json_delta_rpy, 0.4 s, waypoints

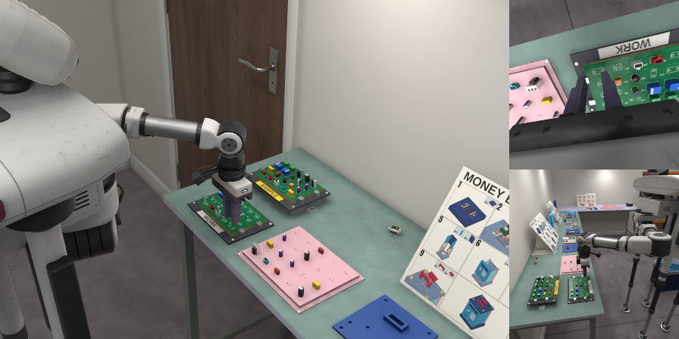R 664 76 57, 0 0 -100, 15 99 0, 23. Base. Camera -142 -839 953, 59 61 -53, 72 -69 1

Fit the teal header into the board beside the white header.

{"arm": {"position": {"x": -24.5, "y": -135.1, "z": -2.7}, "rotation": {"roll": 0.1, "pitch": 0.0, "yaw": 0.0}}, "base": {"forward": -0.1, "left": 0.0, "turn_left": 0.0}}
